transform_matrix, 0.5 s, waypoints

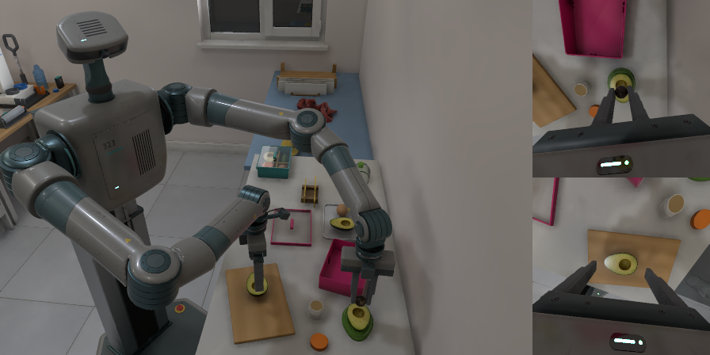R 483 101 94, 0 0 -100, 70 -72 0, 114. L 775 188 95, 0 0 -100, 89 46 0, 29. Base. Camera 1018 -550 989, -50 66 -56, 80 59 -2
right matrix: 0.717 0.697 0.003 0.483 0.697 -0.717 -0.003 0.101 0.000 0.004 -1.000 0.094; gripper: 0.114
left matrix: -0.458 0.889 0.001 0.775 0.889 0.458 -0.002 0.188 -0.002 0.000 -1.000 0.095; gripper: 0.029
base: 0.000 0.000 0.000

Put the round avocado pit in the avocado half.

right matrix: 0.710 0.704 -0.001 0.483 0.704 -0.710 0.000 0.101 -0.001 -0.001 -1.000 0.056
left matrix: -0.455 0.891 -0.001 0.775 0.891 0.455 -0.001 0.188 -0.001 -0.001 -1.000 0.049; gripper: 0.025
